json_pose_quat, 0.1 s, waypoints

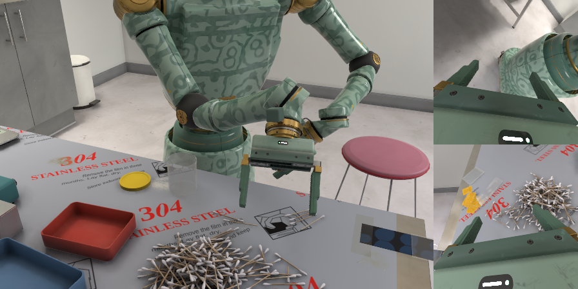R 693 -133 734, 65 -42 -63, -53 -85 2, 110. L 323 78 579, -32 -69 -65, -95 21 24, 110. Camera 1153 -435 1134, -82 33 -46, 38 93 0
{"right": {"position": [0.693, -0.133, 0.734], "rotation": [0.127, 0.868, -0.246, 0.411], "gripper": 0.110}, "left": {"position": [0.323, 0.078, 0.579], "rotation": [0.385, 0.606, -0.676, 0.168], "gripper": 0.110}}

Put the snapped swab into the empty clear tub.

{"right": {"position": [0.693, -0.132, 0.718], "rotation": [0.128, 0.866, -0.246, 0.416]}, "left": {"position": [0.323, 0.078, 0.562], "rotation": [0.383, 0.604, -0.677, 0.172]}}
